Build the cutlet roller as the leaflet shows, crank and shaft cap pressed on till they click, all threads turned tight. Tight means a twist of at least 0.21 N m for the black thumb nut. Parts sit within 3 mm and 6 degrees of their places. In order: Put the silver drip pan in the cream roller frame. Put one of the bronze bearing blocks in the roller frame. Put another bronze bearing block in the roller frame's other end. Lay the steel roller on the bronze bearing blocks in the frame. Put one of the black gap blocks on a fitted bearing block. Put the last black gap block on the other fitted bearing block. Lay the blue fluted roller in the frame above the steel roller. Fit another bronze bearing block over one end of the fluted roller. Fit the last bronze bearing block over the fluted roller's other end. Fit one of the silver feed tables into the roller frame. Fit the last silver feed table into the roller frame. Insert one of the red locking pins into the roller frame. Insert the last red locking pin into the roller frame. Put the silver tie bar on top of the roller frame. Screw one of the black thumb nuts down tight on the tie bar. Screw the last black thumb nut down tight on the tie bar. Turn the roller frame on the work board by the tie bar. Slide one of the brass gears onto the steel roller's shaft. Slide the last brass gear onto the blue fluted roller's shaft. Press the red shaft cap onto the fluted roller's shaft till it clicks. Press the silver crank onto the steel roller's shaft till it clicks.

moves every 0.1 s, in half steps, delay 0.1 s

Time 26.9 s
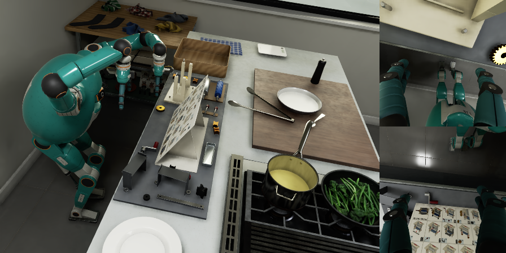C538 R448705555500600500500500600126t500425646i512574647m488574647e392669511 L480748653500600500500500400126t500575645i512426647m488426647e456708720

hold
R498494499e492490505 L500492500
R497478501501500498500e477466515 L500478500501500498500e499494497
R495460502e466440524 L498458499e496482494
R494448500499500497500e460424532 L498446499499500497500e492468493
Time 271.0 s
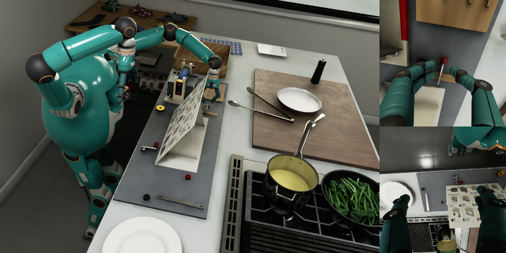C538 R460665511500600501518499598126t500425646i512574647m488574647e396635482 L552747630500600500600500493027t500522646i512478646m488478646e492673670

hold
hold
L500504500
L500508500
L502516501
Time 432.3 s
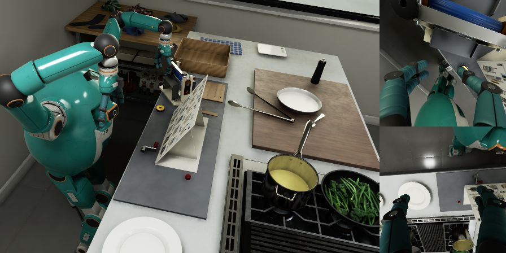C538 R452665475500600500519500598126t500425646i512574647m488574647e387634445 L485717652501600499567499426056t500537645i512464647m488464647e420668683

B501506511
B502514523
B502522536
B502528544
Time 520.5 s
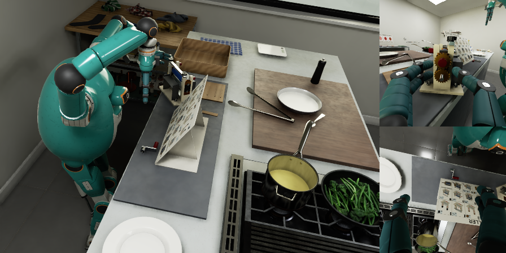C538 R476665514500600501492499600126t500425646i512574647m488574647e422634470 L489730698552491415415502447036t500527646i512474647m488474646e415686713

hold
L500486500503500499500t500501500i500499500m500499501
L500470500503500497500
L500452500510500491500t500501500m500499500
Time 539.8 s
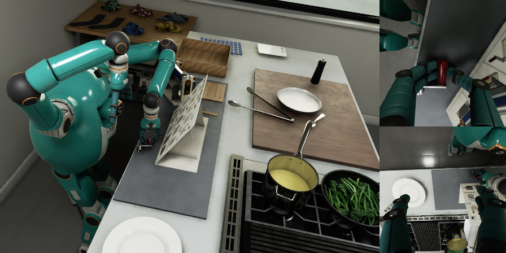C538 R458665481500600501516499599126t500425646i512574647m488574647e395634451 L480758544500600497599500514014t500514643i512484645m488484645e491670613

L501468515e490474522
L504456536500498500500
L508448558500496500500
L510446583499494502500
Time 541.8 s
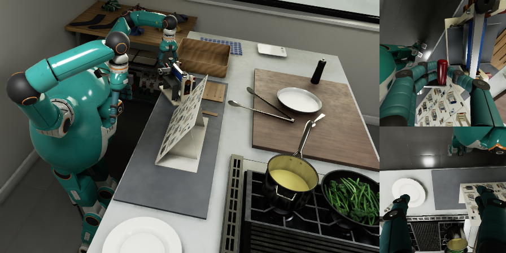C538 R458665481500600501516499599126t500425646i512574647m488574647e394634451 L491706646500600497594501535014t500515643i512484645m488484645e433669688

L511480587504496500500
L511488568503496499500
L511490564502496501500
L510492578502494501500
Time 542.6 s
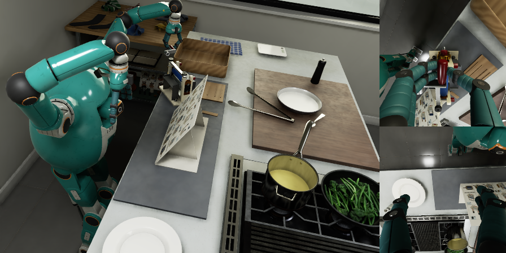C538 R458665481501600501516499599126t500425646i512574647m488574647e394634451 L496701687500600499590500543014t500515643i512484645m488484645e427671690

L511562585
L507586567503496499500
L504608546e491516507
L502616529e493518508
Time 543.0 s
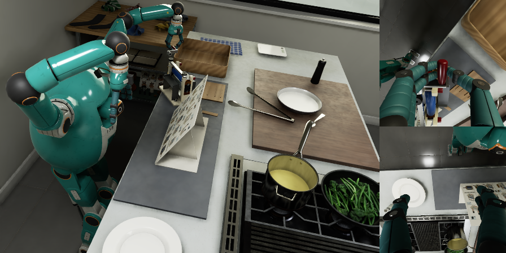C538 R458665481501600501516499599126t500425646i512574647m488574647e394634451 L498713706500600499589501546014t500515643i512484645m488484645e428672690

L503604514
L501580509
L500556506
L501530503
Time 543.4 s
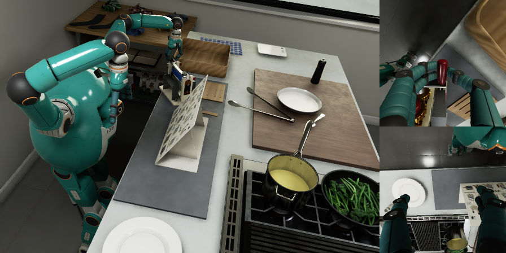C538 R458665481501600501516499599126t500425646i512574647m488574647e394634451 L499735710500600500588500547014t500515643i512484645m488484645e427675691

L500512500
hold
hold
hold
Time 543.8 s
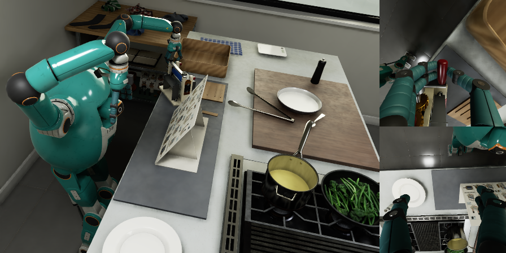C538 R458665481501600501516499599126t500425646i512574647m488574647e395634451 L499740711500600500588500547014t500515643i512484645m488484645e427675691

L502500501
hold
L500500500
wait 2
L498500495498500499500
L498502489494502498500
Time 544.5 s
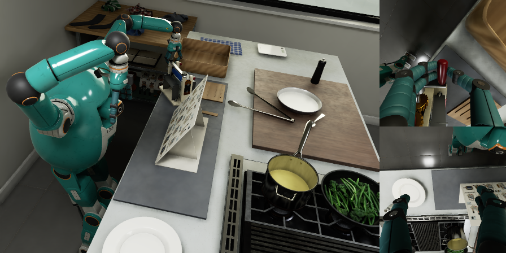C538 R458665481500600501516499599126t500425646i512574647m488574647e395634451 L499740711500600500588500547014t500515643i512484645m488484645e427675691

L499502487492502497500
L498502489494502498500
L498502493496502499500
hold
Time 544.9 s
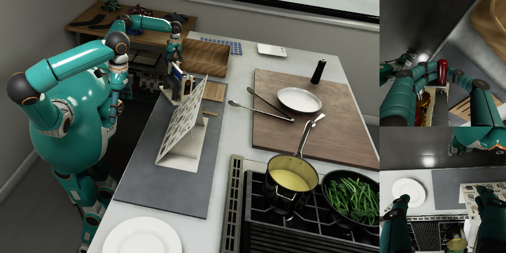C538 R458665481500600501516499599126t500425646i512574647m488574647e395634451 L498740708502600496589500546014t500515643i512484645m488484645e426675691

hold
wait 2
L501498498498500499500t500478489i500518493m500522490
L502500494499500497500
L503500492
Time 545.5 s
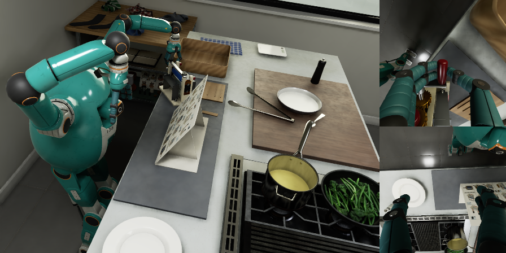C538 R458665481500600501516499599126t500425646i512574647m488574647e395634451 L498740708502600495589500545014t500515643i512484645m488484645e426675691

L503498491499500497500
L505498491
L505500491
L503500491
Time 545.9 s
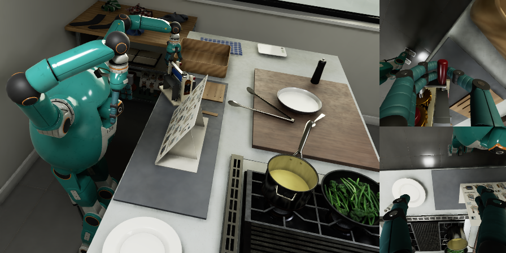C538 R458665481500600501516499599126t500425646i512574647m488574647e395634451 L499740706504600494589499545014t500515643i512484645m488484645e425675691

L502498494
L501498498
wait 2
L501500498
L502500494
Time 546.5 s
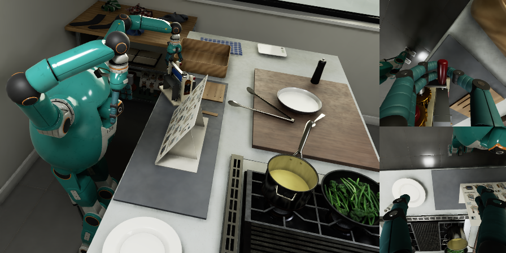C538 R458665481500600501516499599126t500425646i512574647m488574647e395634451 L500740705504600494589499545014t500515643i512484645m488484645e425675691

L503500492
L505498491
L505498491
L502500494
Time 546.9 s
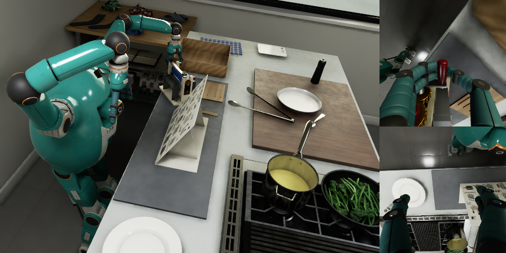C538 R458665481500600501516499599126t500425646i512574647m488574647e395634451 L500740704504600494589499545014t500515643i512484645m488484645e426675691

L501500498
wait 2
Lt500481492i500515495m500519492
Lt500484493i500513495m500517492
L498502499t500486494i500511496m500515493
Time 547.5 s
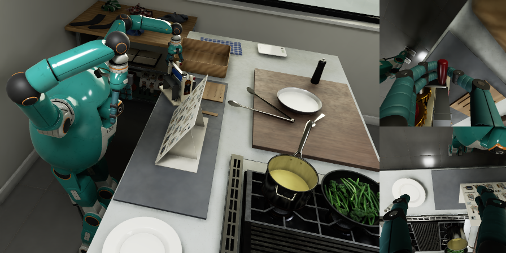C538 R458665481500600501516499599126t500425646i512574647m488574647e395634451 L501740703504600494589499545014t500515643i512484645m488484645e426675691

L498506499t500487495i500510497m500514494
L498514499t500489496i500508497m500512495
L497520497t500489496i500507498m500511496
L493524495t500490496i500505498m500509496
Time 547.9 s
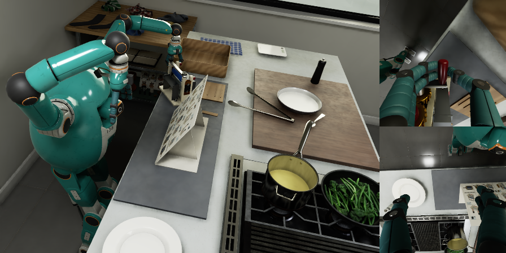C538 R458665481501600501516499599126t500425646i512574647m488574647e395634451 L501742703504600494589499545015t500516644i512484645m488485645e426675691

L491524495t500490496i500503499m500508497
L490524492t500490496i500502500m500505499
L486522491t500487495m500504500
L484520492
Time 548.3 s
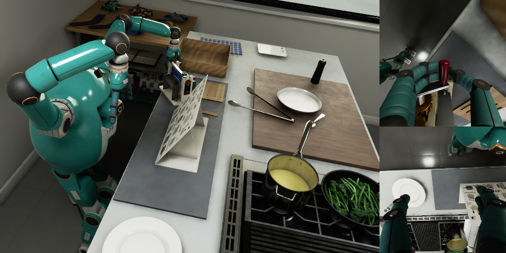C538 R458665481500600501516499599126t500425646i512574647m488574647e395634451 L499747702504600494589499545015t500518645i512486645m488487644e425675691

L482516491i500504499m500507498
L481514489t500491496i500503499m500506498
L479510488t500492497i500501500m500504499
L478506485t500494498i500499501m500502500
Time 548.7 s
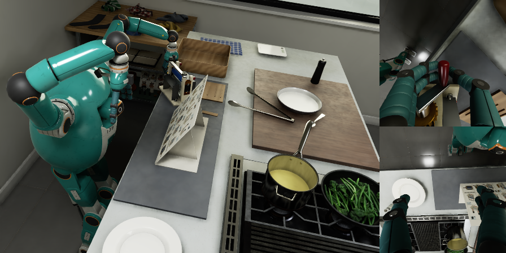C538 R458665481500600501516499599126t500425646i512574647m488574647e395634451 L496751700504600494589499545013t500517645i512486645m488487644e422676692

L478502485t500494498i500501500m500500501
L480498486t500495498i500501500m500499501
L483496487t500496498i500499500m500498501
L490496492t500497499i500498501m500498501
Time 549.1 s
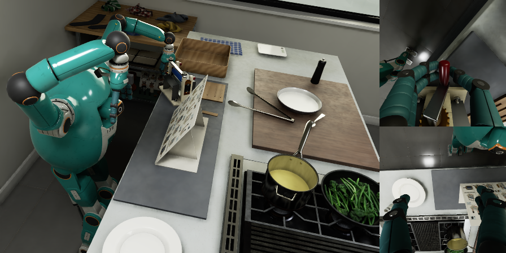C538 R458665481501600501516499599126t500425646i512574647m488574647e395634451 L491753698504600494589499545015t500518646i512486645m488487645e418676692

Lt500498499i500498500
Li500499500m500499500
L500498500t500499500i500499500
hold
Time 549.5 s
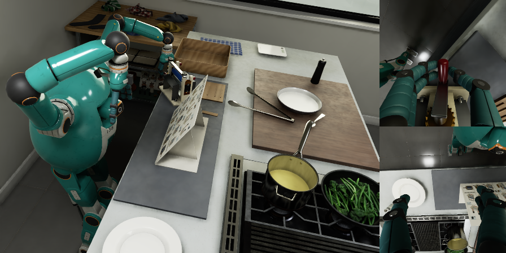C538 R458665481501600501516499599126t500425646i512574647m488574647e394634451 L490753697504600494589499545018t500518645i512483646m488484646e416677692

L500500500
Lt500500499
Lt500501500i500499500m500499500
Lt500503500i500497500m500497500
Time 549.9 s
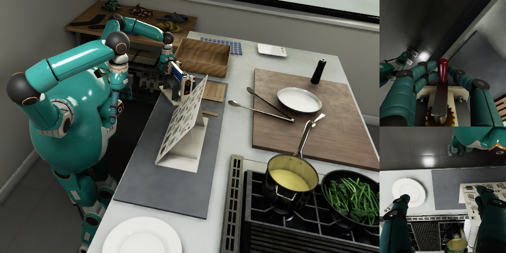C538 R458665481500600501516499599126t500425646i512574647m488574647e395634451 L490753697504600494589499545018t500518646i512482646m488484646e416677692

Lt500504500i500496500m500496500
Lt500507500i500493500m500492500
Li500495500
hold
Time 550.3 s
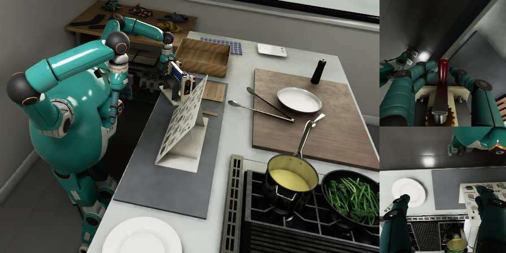C538 R458665481500600501516499599126t500425646i512574647m488574647e395634451 L490753697504600494589499545027t500523646i512478646m488479646e416677692

Li500498500
hold
L498496499502500501500
L497488501504500501500e497506501
L499480502506498502500e497506501
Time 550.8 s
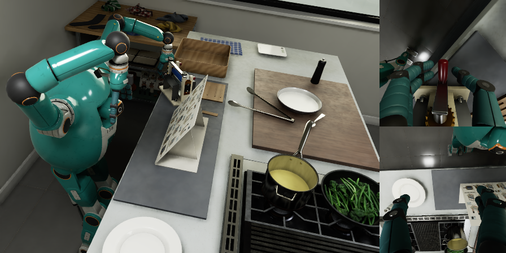C538 R458665481500600501516499599126t500425646i512574647m488574647e395634451 L490753697504600495589499545035t500526646i512475646m488475646e416677692

L501472503507498505500
L505466504505498504500
L512468507504498501500
L518472509502500501500
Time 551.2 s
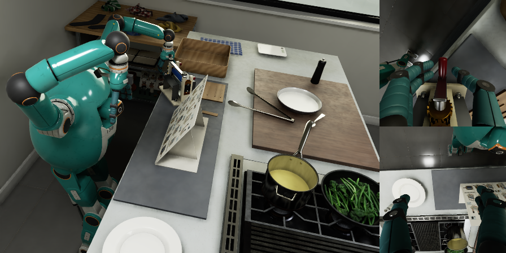C538 R458665481501600501516499599126t500425646i512574647m488574647e395634451 L490747698501600499589499546035t500526646i512474646m488475646e416677692

L523472508
L522478504
L520484497
L516490491
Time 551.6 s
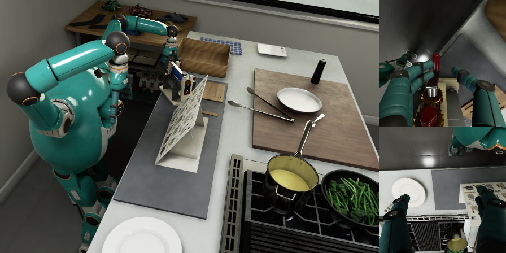C538 R458665481500600501516499599126t500425646i512574647m488574647e395634451 L494741699501600500589499546035t500526646i512474646m488475646e420676692

L511496487
L508500484
L509500482
L509500482
